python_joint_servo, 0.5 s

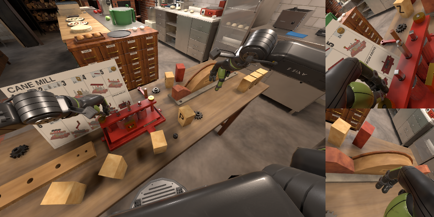R joints 124 76 -109 118 -108 78 -122, 458 -358 1005, 0 0 -100, 97 -26 0, 56, tips 15 11 124, 24 83 126, 6 82 125, -10 40 66, -21 39 59. L joints 99 62 -96 132 59 -61 56, 439 159 943, 11 -4 -99, -91 39 -11, 0, tips 13 -47 123, 23 -52 125, 6 -55 127, -10 -41 61, -21 -40 55. Torso joints 350. Base. Camera 100 -18 1315, 64 -15 -76, -23 -97 0
right.servo_j([2.161, 1.333, -1.908, 2.065, -1.879, 1.356, -2.134])
right.gripper.move(0.056)
right.move_thumb(0.015, 0.011, 0.124)
right.move_index(0.024, 0.083, 0.126)
right.move_middle(0.006, 0.082, 0.125)
right.move_ring(-0.010, 0.040, 0.066)
right.move_little(-0.021, 0.039, 0.059)
left.servo_j([1.721, 1.078, -1.667, 2.302, 1.030, -1.067, 0.985])
left.gripper.move(0.000)
left.move_thumb(0.013, -0.047, 0.123)
left.move_index(0.023, -0.052, 0.125)
left.move_middle(0.006, -0.055, 0.127)
left.move_ring(-0.010, -0.041, 0.061)
left.move_little(-0.021, -0.040, 0.055)
torso.move(0.350)
base.move(0.000, 0.000, 0.000)

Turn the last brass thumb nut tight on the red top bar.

right.servo_j([2.160, 1.332, -1.908, 2.064, -1.879, 1.355, -2.134])
right.move_middle(0.006, 0.083, 0.125)
right.move_little(-0.022, 0.039, 0.059)
left.servo_j([1.711, 1.083, -1.651, 2.441, 0.983, -1.147, 1.105])
left.move_thumb(0.016, -0.058, 0.119)
left.move_index(0.022, -0.046, 0.122)
left.move_middle(0.006, -0.044, 0.121)
left.move_ring(-0.010, -0.043, 0.056)
left.move_little(-0.022, -0.042, 0.051)
